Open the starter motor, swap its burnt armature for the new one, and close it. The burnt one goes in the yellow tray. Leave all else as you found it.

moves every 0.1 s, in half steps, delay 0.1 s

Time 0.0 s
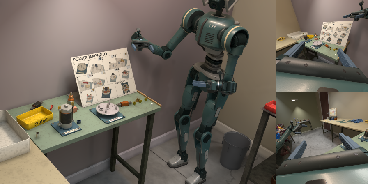C528 R532692761525507404404495474110e576723846 L603708688402508517518533593110e673734746

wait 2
B501501499
B501503498
B502505496
B502506495
B503507494
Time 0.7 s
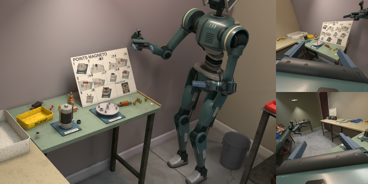C528 R532692761525507403403495475110e577723846 L603708687402508517519533593110e672734745

B503509493
B504511492
B505512490
B506513489
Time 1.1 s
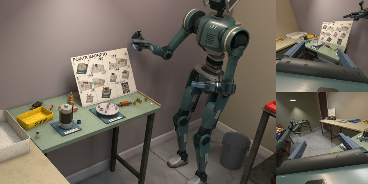C528 R531692760523507403403495477110e578723843 L601708684402508519521533592110e672734740

B506514488
B506516488
B507517486
B508519485
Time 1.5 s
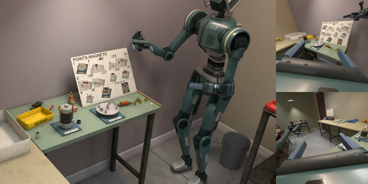C528 R530692757519507402402495480110e580723839 L597708680403508523524533591110e670734733

B508520484
B508521483
B509522482
B510524481
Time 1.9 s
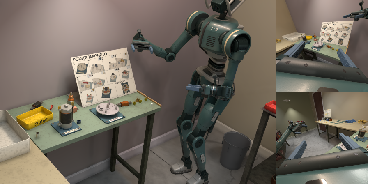C528 R529692754515507401401495485110e583723834 L593708673404508527528533590110e668734724

B510525480
B510526479
B511527478
B512528478
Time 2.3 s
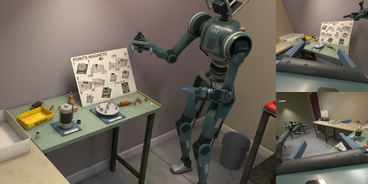C528 R528692751509507401401495491110e586723827 L586708666406508533534533588110e664734712

B512529477
B513530476
B513531474
B513532474
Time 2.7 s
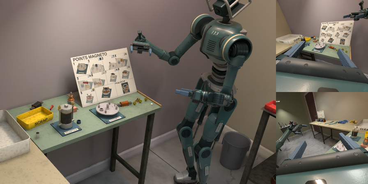C528 R526692746501507400400495498110e589723818 L578708658409508540540533586110e659734698

B514533473
B514534473
B515535472
B515535472
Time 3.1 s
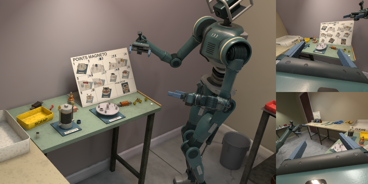C528 R523692742493507400400495506110e592723808 L567708649412508547547533582110e651734683

B515536471
B515537470
B516537469
B516538469
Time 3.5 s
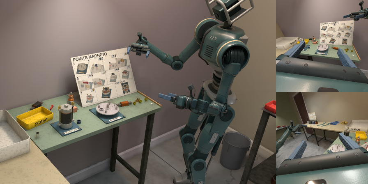C528 R519692737485507401401495515110e594723797 L556708641417508555554533578110e642734667

B516538470
B517539469
B517539468
B517540467
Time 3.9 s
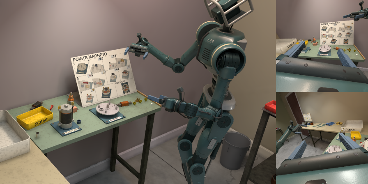C528 R515692732475507403403494524110e595723785 L542708633422508562561533572110e631734651

B517540467
B517540467
B517540468
B517541467
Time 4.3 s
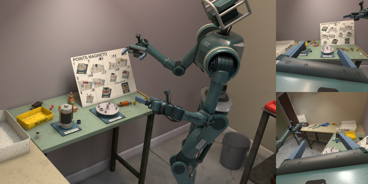C528 R510692728466507406406495534110e595723773 L527708627429508570568533566110e617734635

B517541467
B517541467
B518542466
B518541467
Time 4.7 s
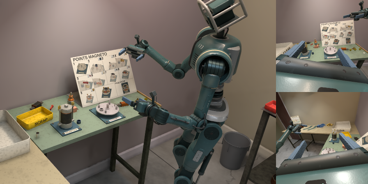C528 R505692724457507410410495543110e594723760 L512708622436508576574533559110e602734621

B517540468
B517540467
B517540467
B517540468
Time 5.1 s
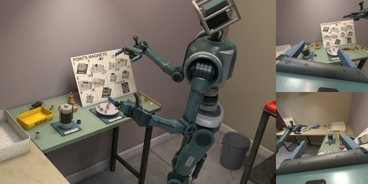C528 R499692720448507415415495552110e591723747 L495708618444508582580533551110e585734608

B517540468
B517539468
B517539468
B516539468
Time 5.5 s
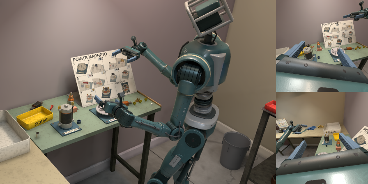C528 R493692718440507420420495560110e587723735 L480708616452508588584533543110e568734598

B516538469
B516538470
B515537471
B515536470
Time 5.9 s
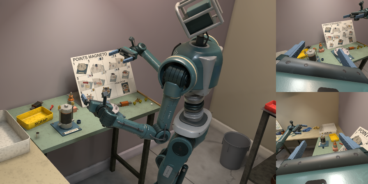C528 R487692715433507426426495567110e582723724 L464708615461508592588533535110e550734589

B515535471
B515535472
B514534473
B514534473
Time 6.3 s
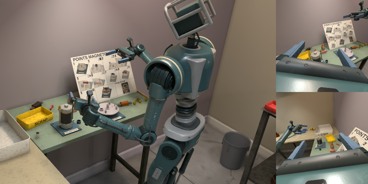C528 R481692714426507433432495573110e577723714 L450708617469508595591533527110e533734582

B514533473
B513532474
B512530476
B512529477
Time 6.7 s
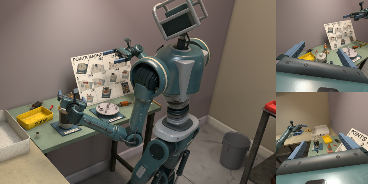C528 R476692713421507439439495579110e572723705 L436708618477508597593533520110e517734578

B512528477
B512528477
B511527478
B510525479
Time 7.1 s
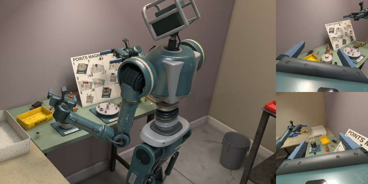C528 R471692713417507445444495583110e566723698 L425708621484508598594533513110e503734575

B510524481
B510523482
B509522483
B508520483
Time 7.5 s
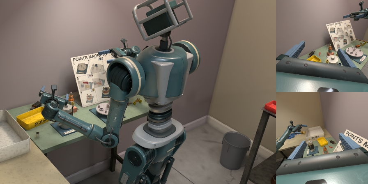C528 R467692713414507450449495586110e561723693 L416708624490508599594533507110e490734573

B508519484
B507518486
B506517487
B506515488
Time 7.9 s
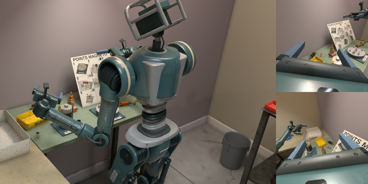C528 R464692713412507454453495588110e557723688 L408708627494508600594533503110e480734572

B506514489
B505512490
B504511491
B504509492
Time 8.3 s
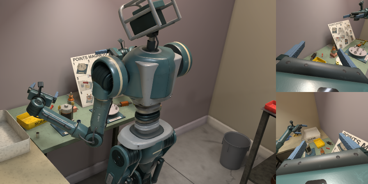C528 R461692713410507457457495590110e553723685 L403708629498508600595533500110e473734572

B503508494
B503507495
B502505496
B501504497
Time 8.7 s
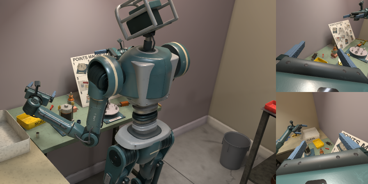C528 R460692713409507459458495591110e552723683 L400708630500508600595533498110e469734572

hold
B501501499
hold
hold
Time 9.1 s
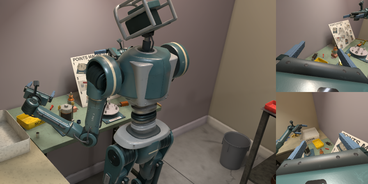C528 R460692713409507459459494591110e551723683 L399708630500508600594533497110e468734572

hold
hold
hold
L496498505497500505500
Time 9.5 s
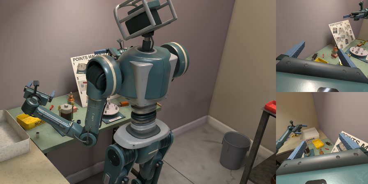C528 R460692713409507459459495591110e551723683 L399708630500508600594533497110e468734572

L490494508494498513500e485498491
L482488511493498521500e477498483
L477484516489496528500e467494476
L472478522485496537500e460492473
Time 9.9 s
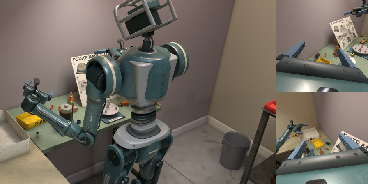C528 R460692713409507459459495591110e551723683 L397707632499511599591541497110e465734570

L470474526483496545500e452488467
L467472529482498553500e445484461
L468470531481498560500e441478457
L471464535480500568500e436470453
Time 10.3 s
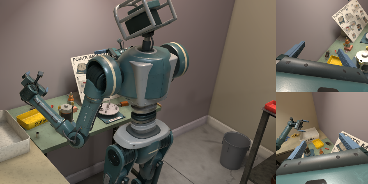C528 R460692713409507459459495591110e551723683 L390702638491522597573568492110e454732563

L478462538478502576500e432464451
L484464539476504579500e431456448
L491466538477508582500e433448449
L500470538478512585500e436440448
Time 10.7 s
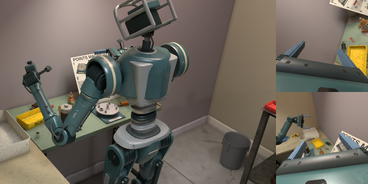C528 R460692713409507459459495591110e551723683 L385694646478529593527594477110e439724552

L507478536477516588500e438432447
L513490530474518589500e442428449
L517504521473518591500e449422448
L518520513471520592500e457420449
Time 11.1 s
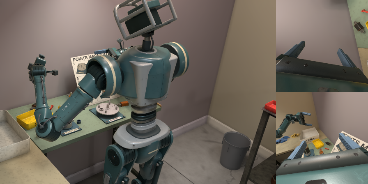C528 R460692713409507459459495591110e551723683 L386689654470528591462584461110e426709542

L522532504469524591500e466418455
L529540498468528589500e472418461
L536544493469532581500e476420467
L542548486470536574500e480422471
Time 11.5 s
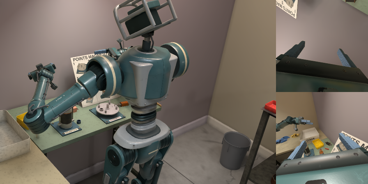C528 R460692713409507459459494591110e551723683 L392696655467527591413529460110e418692532

L545550479472538564500e484424477
L544548476475536554500e489434482
L541546473477534545500e492444488
L537542473481530535500e493450490
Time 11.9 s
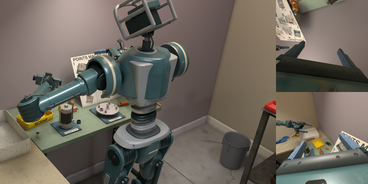C528 R460692713409507459459495591110e551723683 L401706651478532592404475486110e414676526

L529534476486524526500
L519524482489518519500
L512516488492512512500
L505506494
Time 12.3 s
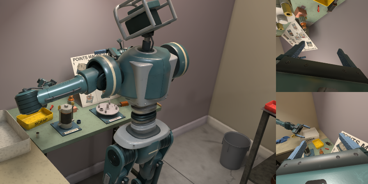C528 R460692713409507459459495591110e551723683 L408714646488539591411455508110e413668525

hold
hold
hold
hold
L503496503501504503500
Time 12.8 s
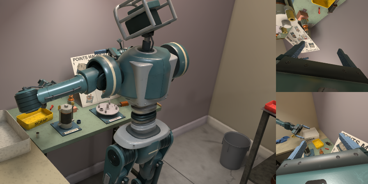C528 R460692713409507459459495591110e551723683 L408714645489540591412453510110e413667525

L511490510505510509500
L518484517509516515500
L529478522513524524500
L540472527516532532500
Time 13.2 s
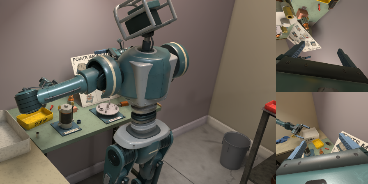C528 R460692713409507459459495591110e551723683 L411713647493536593416447514110e413668525

L552468531519540540500
L563464531523546546500
L575466528527550552500
L588470525530556560500
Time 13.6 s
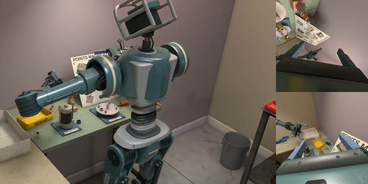C528 R460692713409507459459495591110e551723683 L422706653513523596442423526110e412673528

L599476519532562568500
L605484511534566573500
L605498502537570577500e483526552
L601514492539574582500e479518559
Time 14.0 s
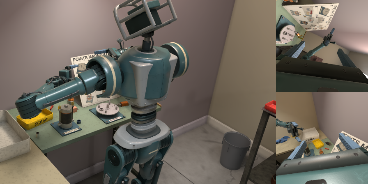C528 R460692713409507459459495591110e551723683 L442701658546515587498402518110e410680536

L592528483540578585500e479512565
L577542476539580587500e477506569
L555554471537580586500e478496571
L530562470534580584500e479486570
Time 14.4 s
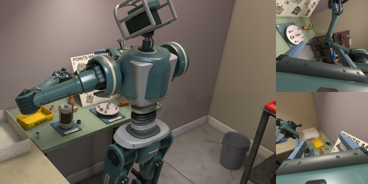C528 R460692713409507459459495591110e551723683 L462706654575533557555421473110e405683550

L502564472530580582500e481478570
L478564477524578582500e483474569
L456556480517574578500e485466566
L440544487512568574500e487460560
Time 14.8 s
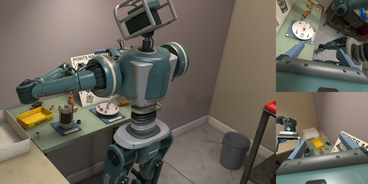C528 R460692713409507459459495591110e551723683 L464720648567570524557471423110e401679565

L430530494508560568500e492462551
L427516497505552562500e495464544
L429506500500544553500e497462540
L435498503497536545500e497464534
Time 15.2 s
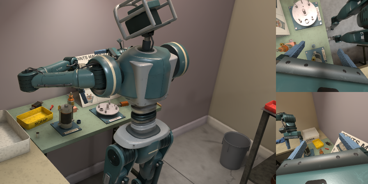C528 R460692713409507459459495591110e551723683 L449727647531595506522499403110e399671576

L445494505498528537500
L461492504498520528500
L475494502498512519500
L488498501498506508500
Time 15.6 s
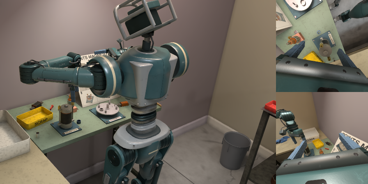C528 R460692713409507459459495591110e551723683 L437726647504600501500501400110e399665582

L497500501
hold
hold
L500502500500496500460
L500506500500494500460
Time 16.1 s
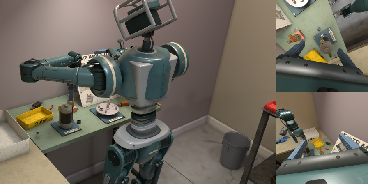C528 R460692713409507459459495591110e551723683 L436726648500600500497500400110e399664583

L500512500500492500460
L501514498500492500460
L501514498500490500460
L498512499500490500460
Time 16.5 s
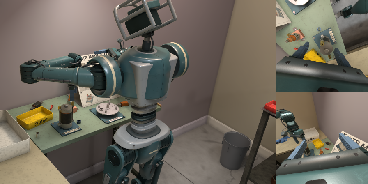C528 R460692713409507459459495591110e551723683 L436728648500600500502500400080e399665583

L498512499500490500460
L498512499500490500461
L498514499500490500500
L498514499500492500500
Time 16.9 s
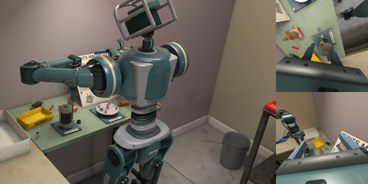C528 R460692713409507459459495591110e551723683 L436730647500600500510500401044e399667582

L500512500500492500500
L500512500500490500500
L500512500500492500500
L500514500500494500500
